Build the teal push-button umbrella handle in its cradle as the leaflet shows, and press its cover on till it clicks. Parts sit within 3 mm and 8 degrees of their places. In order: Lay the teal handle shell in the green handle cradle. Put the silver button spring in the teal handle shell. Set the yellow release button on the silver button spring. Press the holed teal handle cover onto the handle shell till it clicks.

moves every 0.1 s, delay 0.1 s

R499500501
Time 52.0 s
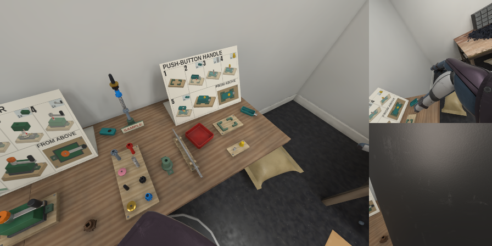C550 R598561292473534590596503527081t513490603i518589604m503590605r489590602l476588586e605559183 E539551

E491501
E468502
E435505
E402507
E377509
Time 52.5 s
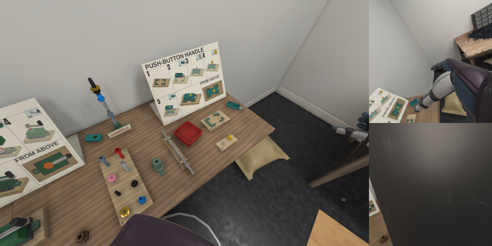C551 R587561307459533585590503543081t513490603i518589604m503590605r489590602l476588586e612559201 E529552

E365510
E366510
E381509
E409507
E445504
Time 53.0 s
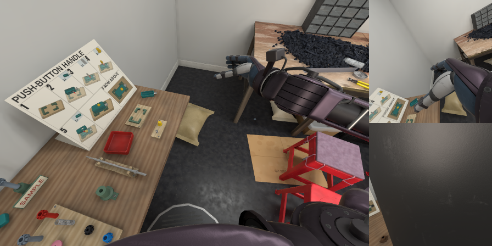C554 R521560347414533539543503590081t513490603i518589604m503590605r489590602l476588586e608558280 E490554

hold
hold
hold
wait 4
Rr500499500
Ri501500500m501500500r500483501l501493503
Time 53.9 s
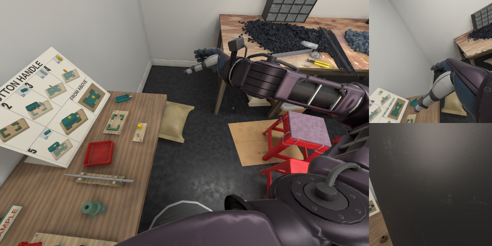C555 R506560349410533527530503595081t513490603i518589604m503590605r489590602l476588586e600558294 E482555

Ri502500500r501456489l503469505
Rm502500500r502448464l506449488
Rr502466456l505456464
Rr501489468l504480461
Rl500498478
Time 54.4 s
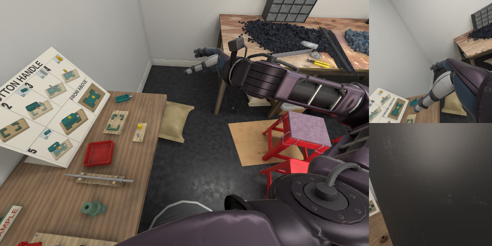C555 R506560349410533527530503595081t513490603i520589604m505590605r491534564l483532564e600558294 E482555

Rr500500496l500501493
hold
R498502503r500500499l500500499
R496509512499501499500l500500499
R492520524497502497500
R486533534495503494500
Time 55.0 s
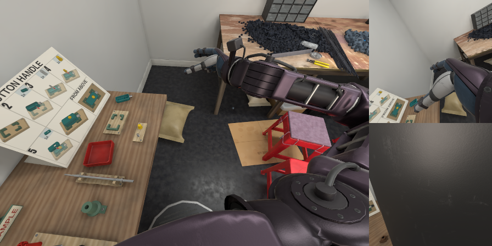C555 R505562351410534527530504595081t513489603i520589604m505590605r492533556l482533551e599559296 E482555

R480548541494503491500e471523528
R473561542493502488500e463524531
R467571540492501484500e455527532
R462577532493499481500e449529529
R458579524494497478500e445526526
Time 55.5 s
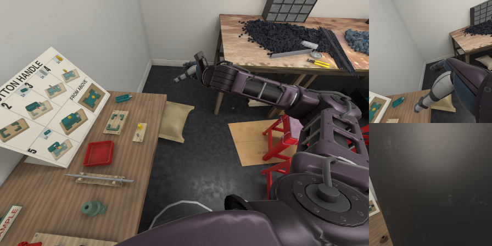C555 R495588370418552525534509593081t513489603i520589604m505590605r492533556l482533550e583571309 E482555

R459574514496495477500e445521521
R463564507498495478500e449517516
R470552502499495481500e455513511
R477538500500496485500e465509507
R485523498501497489500
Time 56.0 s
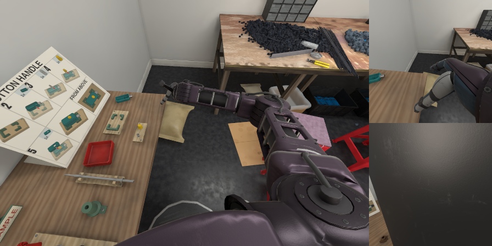C555 R477624377441579515529503596081t513489603i520589604m505590605r492533556l482533550e557582319 E482555

R493511498
R498503499
hold
hold
hold
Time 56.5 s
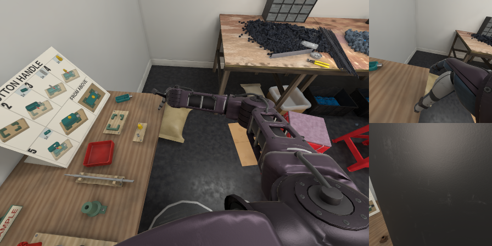C555 R473630377448584515527500596081t513489603i520589604m505590605r492533556l482533550e551583320 E482555

hold
R499499498
hold
R499499498
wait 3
R499499499 B501497503
B505490512
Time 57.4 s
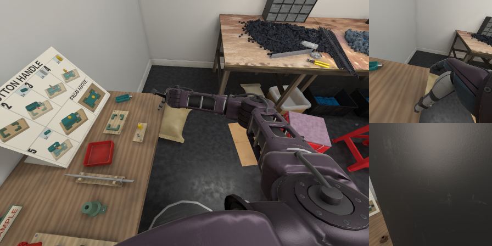C555 R473630377448584515527500596081t513489603i520589604m505590605r492533556l482533550e551583320 E482555

B510480525
B516471538
B521463548
B525455557
B528450565
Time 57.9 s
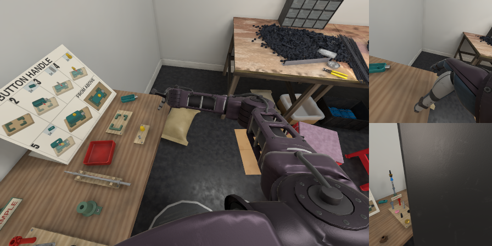C554 R473630377448584515527500596081t513489603i520589604m505590605r492533556l482533550e551583323 E482555

B531446571
B533444573
B534442575
B533443574
B532445572
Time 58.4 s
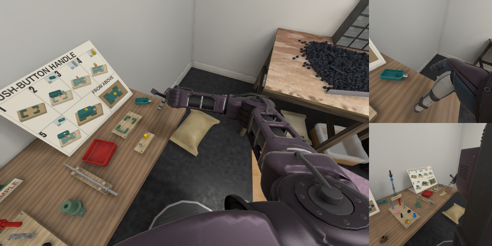C555 R473630377448584515527500596081t513489603i520589604m505590605r492533556l482533550e551583320 E482555

B529450565
B526455558
B521462549
B516470538
B511479527
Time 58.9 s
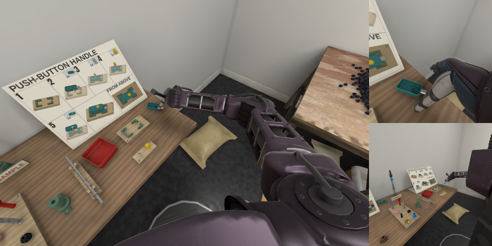C555 R473630376448584514527500596081t513489603i520589604m505590605r492533556l482533550e550583319 E482555

B505489514
hold
hold
hold
hold
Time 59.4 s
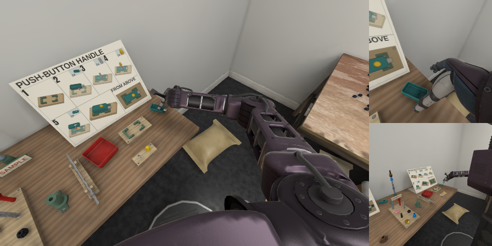C555 R473630377448584515527500596081t513489603i520589604m505590605r492533556l482533550e551583320 E482555

hold
hold
hold
R499504497t500505501i500493501m500494500
R498508496t500512501i500485501m500488500
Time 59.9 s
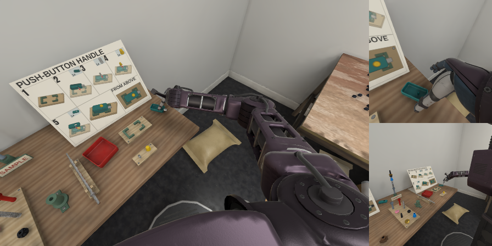C555 R473630377448584515527500596081t513489603i520589604m505590605r492533556l482533550e551583320 E482555

R498507497t500513501i500486501m500488500
Rt500512500i500490500m500488500
Rt500505500i500496500m500495500
Rt500505500i500498500m500495500
Rt500512500i500495500m500495500r500501499l500500499
